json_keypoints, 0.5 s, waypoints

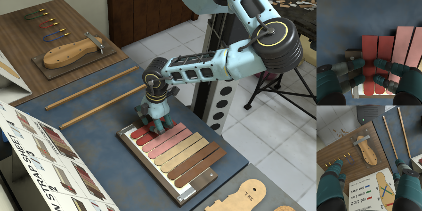R 489 -27 1149, 0 0 -100, 0 100 0, 112, tips 19 -66 131, 19 66 131, -19 66 131, -19 -66 131. L 294 375 837, 0 0 -100, -44 90 0, 15, tips 19 16 108, 19 -15 108, -19 -16 108, -19 16 108. Base. Camera 475 974 1590, -21 -66 -72, -97 24 6
{"right": {"points": [489.5, -26.9, 1269.3, 489.2, -93.0, 1149.4, 489.2, 38.7, 1149.2], "thumb": [18.6, -65.8, 131.2], "index": [18.6, 65.7, 131.2], "middle": [-18.6, 65.7, 131.2], "ring": [-18.6, -65.7, 131.2]}, "left": {"points": [293.5, 375.5, 956.6, 286.4, 391.1, 836.5, 301.6, 359.7, 836.6], "thumb": [18.5, 15.7, 108.2], "index": [18.6, -15.5, 108.3], "middle": [-18.6, -15.6, 108.1], "ring": [-18.6, 15.6, 108.1]}, "base": [0.0, 0.0, 0.000]}

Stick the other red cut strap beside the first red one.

{"right": {"points": [489.6, -26.8, 1269.3, 489.2, -92.9, 1149.4, 489.2, 38.8, 1149.1]}, "left": {"points": [301.8, 378.2, 957.7, 293.2, 394.5, 837.7, 309.3, 361.5, 837.7], "thumb": [18.5, 16.7, 108.2], "index": [18.6, -16.4, 108.3], "middle": [-18.6, -16.6, 108.1], "ring": [-18.6, 16.6, 108.1]}, "base": [0.1, -0.1, 0.000]}
